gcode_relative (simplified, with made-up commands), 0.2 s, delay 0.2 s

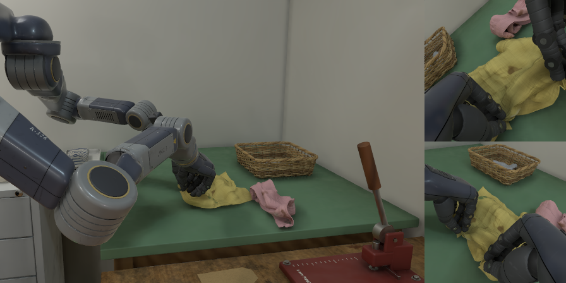R 449 208 53, -26 39 -88, 79 62 4, 0, tips 16 38 125, 22 50 125, 5 48 126, -13 47 122, -27 49 109. L 445 317 17, 6 -5 -100, -99 -12 -5, 0, tips 14 -37 125, 21 -50 126, 4 -51 125, -13 -47 122, -28 -49 109. Base. Camera 471 -773 385, 4 98 -21, 100 -4 2

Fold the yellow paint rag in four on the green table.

T1 G91 G1 X0.0 Y0.0 Z0.0 A0.0 B0.0 C0.0 S0.5
